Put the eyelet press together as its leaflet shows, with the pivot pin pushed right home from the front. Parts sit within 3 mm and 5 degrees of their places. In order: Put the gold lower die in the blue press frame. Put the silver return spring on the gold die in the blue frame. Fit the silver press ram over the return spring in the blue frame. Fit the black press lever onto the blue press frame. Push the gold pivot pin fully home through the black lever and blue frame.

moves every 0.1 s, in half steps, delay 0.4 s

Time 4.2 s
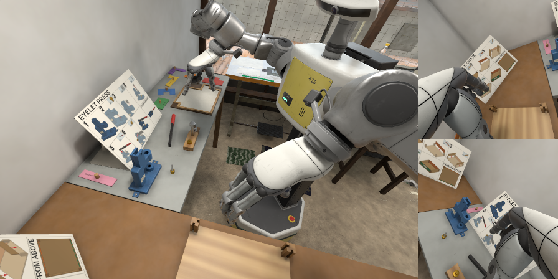C544 R495596417500600500405500469072t509490633i516609635m507547581r490543572e495560507 L526582298500600500595500531103t509510633i525388635m506387635r489387631e623574275

Lm501532458r501542444
Lr502514459
Lm501502492r501502482
Lm500501494r501500495
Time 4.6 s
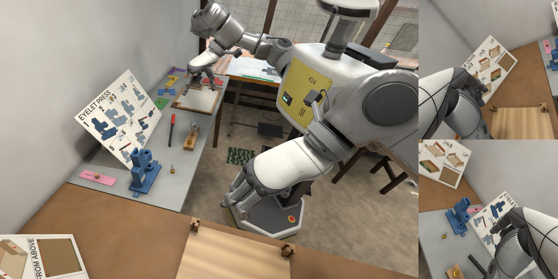C544 R495596417500600500405500469072t509490633i516609635m507547580r489543572e495560507 L526582298500600500595500531078t509510633i518388635m505443608r488443614e623574275

Rt500503501i500501500 Lt501497501i500503501m500500496r500500498
R501502504498504501500t501506501i500497500 Lt501494501i500509502
R501508504496510499500t502509500i500493500e502494499 Lt502491500i500512501
R503514503494518500500t502510500i500491500e502486499 Lt502490500i500512500
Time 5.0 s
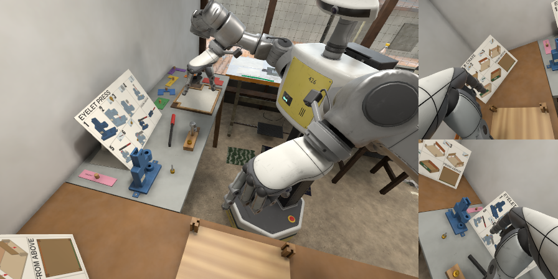C544 R495596417500600500405500469072t509490633i516609635m507547580r489543572e495560507 L526582298500600500595500531073t509510633i517388634m507453583r489457573e623574275

R503518503492526501500t502510500i500491500e500488494 Lt502490500i500510500
R503524503490530502500t502510500i500490500e498492490 Lt502490500i500510500
R503528503489534500500t502510500i500490500e499486485 L501496504t502490500i500510500
R504530505487536500500t502510500i500489500e499486485 Lt502490500i500511500
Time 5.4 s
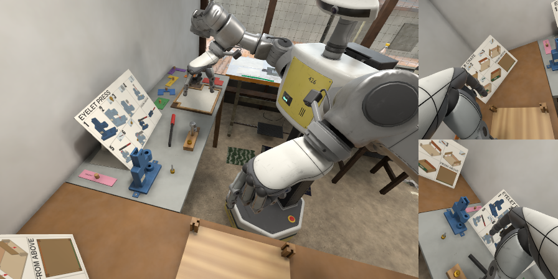C544 R495598417500600498403500476059t510500634i516602635m507547580r489543572e496559507 L526582298500600500595500531057t510500634i517401636m507453580r489457572e623574275

R504530505488536502500t502510500i500489500e499484479 Lt502490500i500511500
R503530503488534502500t502510500i500489500e499482479 Lt502490500i500505500
R505528502490534502500t502508500i500490500e499482473 L503498503t501492500i499505500
R505528502490536502500t501507500i500495500e497484469 Lt499499500i500507499m500500499r500500499
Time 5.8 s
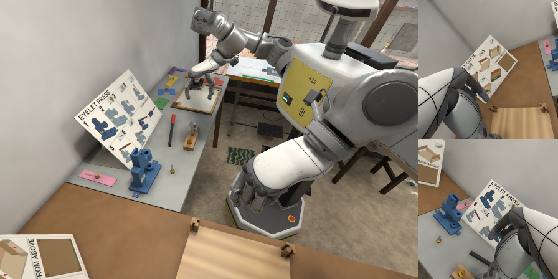C544 R495603417499600491400499497042t512511634i517591635m507547580r489543572e496557505 L526582298500600500595500531040t512489634i517412636m507453580r489457572e623574275

R505530502488536502500t499497500e498486465 Lt500504500i500501500m500501500r500500499
R503530503489536504500t500508498i501487497m500500498r500500498e497486463 Lt500501500i500501500m500500501r500500501
R505530502489536504500t500500501i500498500m500501500r500500499e498488458 Lt501496500i500499500m500500501r500500501
R505528502491536505500t500501500m500500501r500500501e497490456 Lt501486498i501513497m500500498r500500499
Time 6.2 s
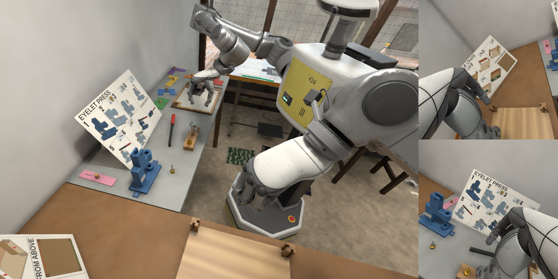C544 R496611417494598483403498526023t514523634i517577635m507547580r489543572e495552499 L527582298500600500595500531024t514478634i516422635m507453580r489457571e623574275

R505530502491536505500t500499501i499506501m500500501r500500501e498490454 Lt500499500i499500500m500500499r500500499
R505530502490536508500t500501500e499488451 Lt500501501
R507530502490536508500e500492447 Lt499504501i499493501m500500501r500500501
R507530502492536507500t500501500e501496444
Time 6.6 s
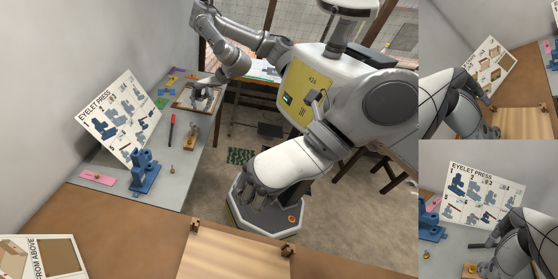C544 R496616416486596477412499548018t514525634i517572635m507547580r489543570e495550493 L527582298500600500595500531023t514478634i517423635m507453580r489457572e623573275

R506530500492536507500e502498442
R506530500493534509500e504498441
R506530500495534508500e506500440
R504530501495536510500e506502440
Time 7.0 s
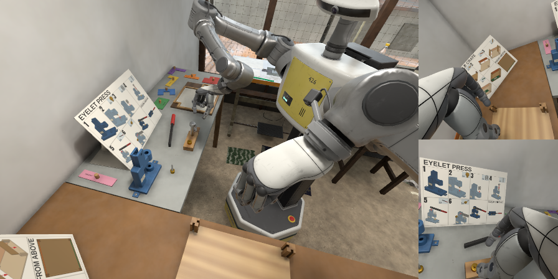C544 R497623416475594476428499569020t514525634i516576635m507547580r489543571e495548483 L527582298500600500595500531022t514476634i516423635m507453580r489457571e623573275

R504528501495536510500e510502439
R506530500495536510500e512500438
R506530498495536510500e512506440
R506530498497536510500e514506440
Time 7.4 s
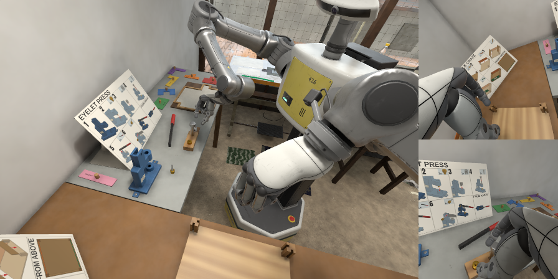C544 R497630416461590480451498587019t514526634i516576635m507547580r489543571e496547468 L527582298500600500595500531022t514476634i516422635m507453580r489457572e623574275

R506532500497534510500e515510441
R506530498498534511500e516512443
R506530498500536511500e516516445
R506530498500536511500e513524453
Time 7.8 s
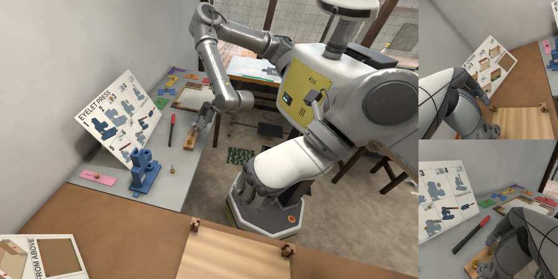C544 R497636415451586488473499596019t514526634i516576635m507547580r489543571e498547458 L527582298500600500595500531022t514476634i516422635m507453580r489457572e623574275

R503530497500534511500e510528458
R503532497500534511500e512528457
R504532499500536511500e513530459
R504532499502536512500
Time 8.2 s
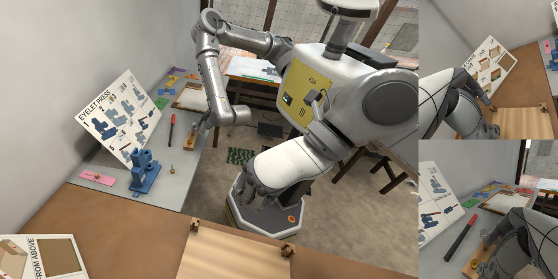C544 R498644415442581503502498600019t514526634i516576635m507547580r489543571e502551444 L527582298500600500595500531022t514476634i516422635m507453580r489457572e623574275

R499532498502534512500
R496536501502532510500
R493538505501530508500
R490534508500522506500
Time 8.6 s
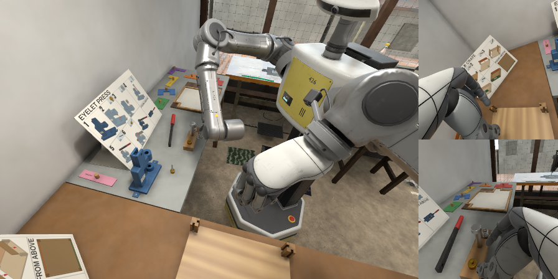C544 R498650415438576520529498596019t514526634i516576635m507547580r489543571e504557436 L527582298500600500595500531022t514476634i516422635m507453580r489457572e623574275

R484528510499512504500
R488518509
R496508506
hold
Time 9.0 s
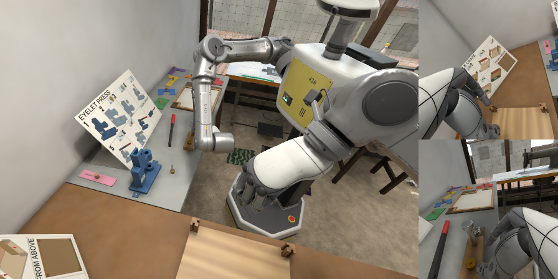C544 R496658416439571534548499587019t514526634i516576635m507547580r489543571e504568433 L526582298500600500595500531022t514476634i516422635m507453580r489457572e623574275

R501498504500500500500
hold
R501498502
hold
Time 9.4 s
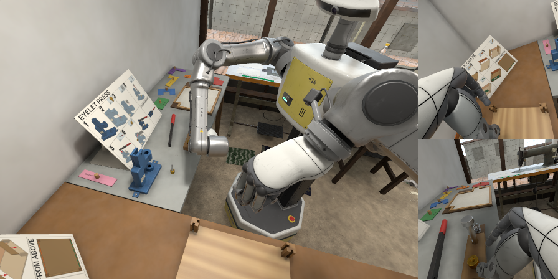C544 R495661417439571535550500587019t514526634i516576635m507547580r489543571e504570434 L527582298500600500595500531022t514476634i516422635m507453580r489457572e623573275

L502496506
hold
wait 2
R491508510
R480518516
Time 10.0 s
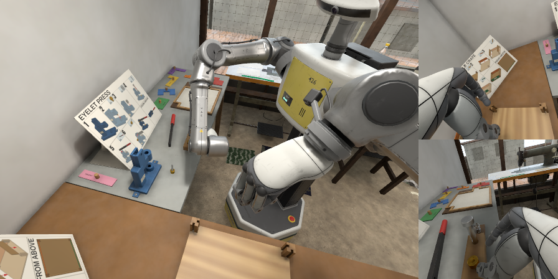C544 R495661417439571536550500586019t514526634i516576635m507547580r489543571e504570434 L527582298500600500595500531022t514476634i516422635m507453580r489457572e623573275

R471526521
R470528524
R475528520
R487524511
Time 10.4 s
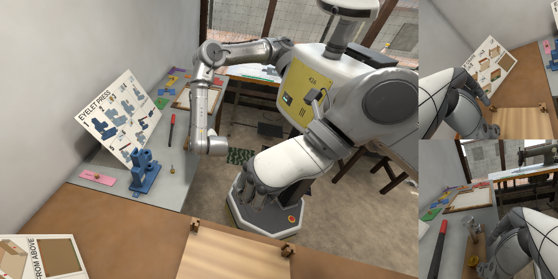C544 R494661417439571536550500586019t514526634i516576635m507547580r489543571e503570434 L527582298500600500595500531022t514476634i516422635m507453580r489457572e623573275

R496514506
hold
L501498504
R499504504500500500500
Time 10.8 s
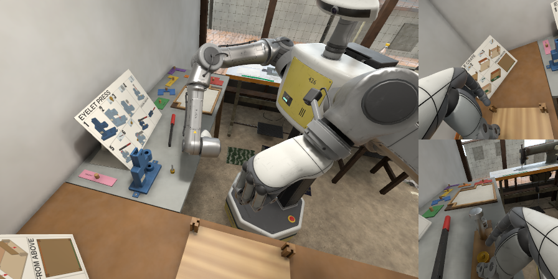C544 R488667421439571536550500586019t514526634i516576635m507547580r489543571e502574437 L526582298500600500595500531022t514476634i516422635m507453580r489457572e623573275

hold
Rt500501500i500499500
Rt501504500i500496500
hold
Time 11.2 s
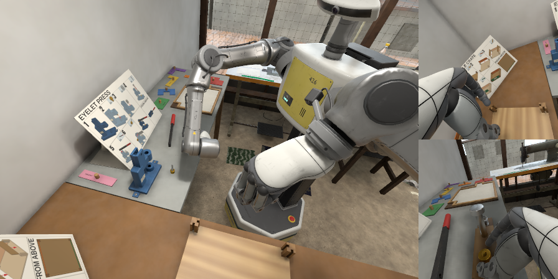C544 R487669421439571535550500586019t515526634i516576635m507547580r489543571e502575437 L527582298500600500595500531022t514476634i516422635m507453580r489457572e623573275

Ri500496500
Rt501504500i500496500
Rt501504500i500496500
Rt501504500i500496500
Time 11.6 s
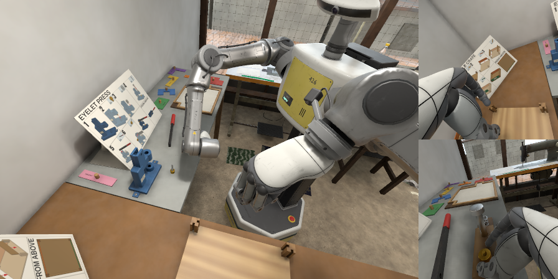C544 R487669421438570535550501587017t515527634i517574635m507547580r489543571e502575437 L527582298500600500595500531022t514476634i516422635m507453580r489457572e623573275

Rt501505500i500496500
Rt501505500i500495500
Rt500501500i500499500
Rt501507498i501494498m500500499r500500499
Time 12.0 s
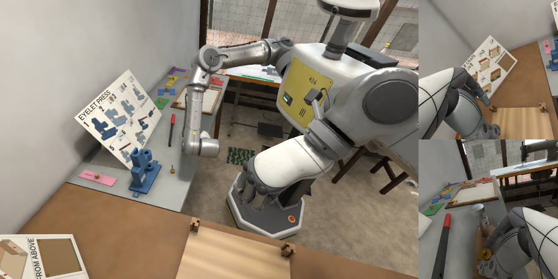C544 R487669421438570535550501586012t515530634i517569635m507547580r489543571e502575437 L527582298500600500595500531022t514476634i516422635m507453580r489457572e623573275

Rt501514496i502488496m500500497r500500497
Rt502519494i503484494m500500496r500500497
Rt501518495r500500497
Rt501518495i502484495m500500497r500500497
Rt502518495m500500497r500500497
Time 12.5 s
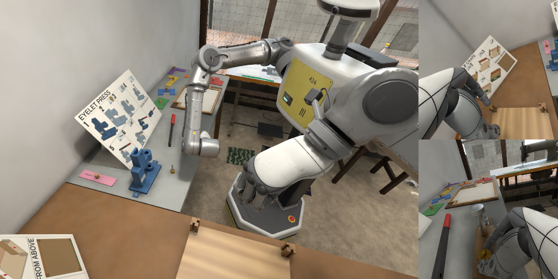C544 R487669421438570535550501586011t515530635i517567636m507547580r489543571e502575437 L527582298500600500595500531022t514476634i516422635m507453580r489457572e623573275

Rt502518495m500500497r500500497
R501500504t502518495m500500497r500501497
R501486504t502518495m500500497r500501497
R501470502t502518495m500500497r500501497
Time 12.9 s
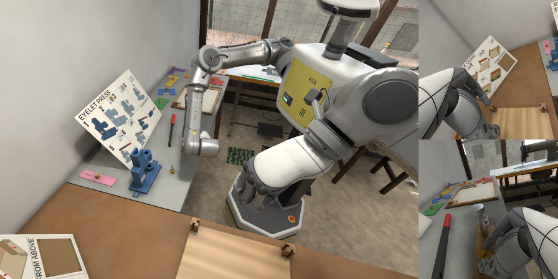C544 R487669421438570535550501586008t515532634i517565635m507547576r489543567e502575437 L527582298500600500595500531022t514476634i516422635m507453580r489457572e623573275

R496456495500492500500t501515496i502487495m500500497r500501498
R491454486500484500500t501510498i502492497m500500497r500501498
R483464476500476500500t501511497i502490497m500501498r500501499
R476478470500470500500t501513496i502488496r500502499
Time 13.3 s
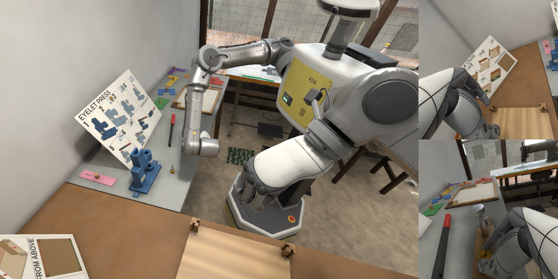C544 R487668421439571535550500586008t515532634i517565635m507547572r489544563e502575437 L527582298500600500595500531022t514476634i516422635m507453580r489457572e623573275

R473486467501466502500t501515496i502486496
R471488466501464502500t501516495i502484494
R470490464500464500500t501517495i502483494
R467492463500464500500t501517495
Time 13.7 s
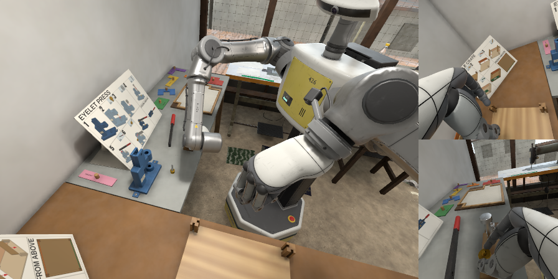C544 R484659417435571527538500592009t516532634i517566635m507548568r489546560e503566436 L527582298500600500595500531022t514476634i516422635m507453580r489457572e623573275

R462494459500464500500t501517495
R455498453498464501500t501517495e499508498
R447504443498464501500t501517495e497520499
R441510438498466501500t501517495
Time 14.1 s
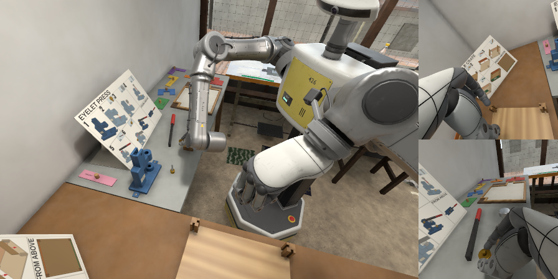C544 R478658409430571512517500599009t516532634i517566635m507548568r489547560e505563433 L527582298500600500595500531022t514476634i516422635m507453580r489457572e623573275

R444514440498470501500t501517495
R450514446498474501500t501517495e500536489
R462512461498482501500t501517495e494538502
R475508477498488501500t501517495e496532499
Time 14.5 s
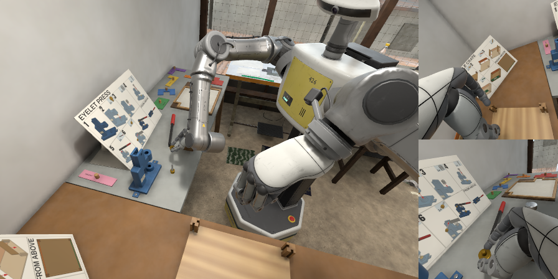C544 R466658396430571491488500599009t516532634i517566635m507548568r489547560e506564431 L527582298500600500595500531022t514476634i516422635m507453580r489457572e623573275

R488506490t501517495e499520498
Rt501517495
Rt501517495
Rt501517495
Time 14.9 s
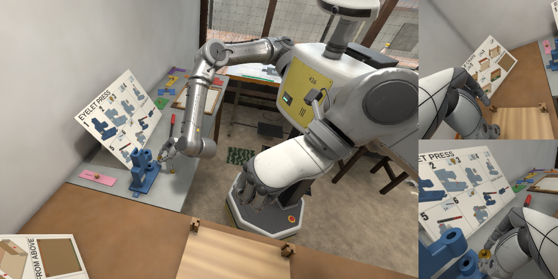C544 R456661385432571481473500596009t516532634i517566635m507548568r489547560e505570431 L527582298500600500595500531022t514476634i516422635m507453580r489457572e623573275

Rt501517495
Rt501517495
R502496506t501517495
Rt501517495
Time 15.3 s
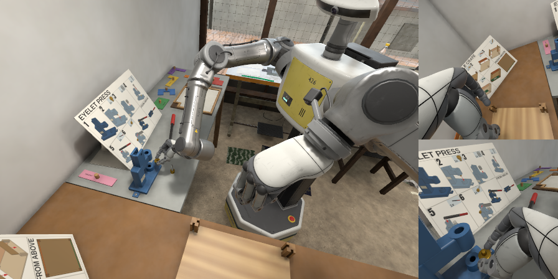C544 R455662384433571479471500596009t516532634i517566635m507548568r489547560e505571431 L527582298500600500595500531022t514476634i516422635m507453580r489457572e623573275

Rt501517495
Rt501517495
Rt501517495
Rt501517495
R496498501t501517495
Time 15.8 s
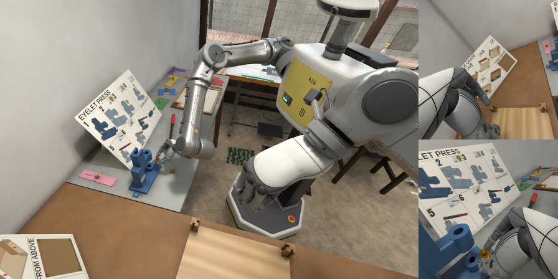C544 R455662384433571479471500596009t516532634i517566635m507548568r489547560e505570431 L527582298500600500595500531022t514476634i516422635m507453580r489457572e623573275

R485496499t501517495
R475496496t501517495
R468496495t501517495
R468498495t501517495
R475500496t501517495
R485500499t501517495
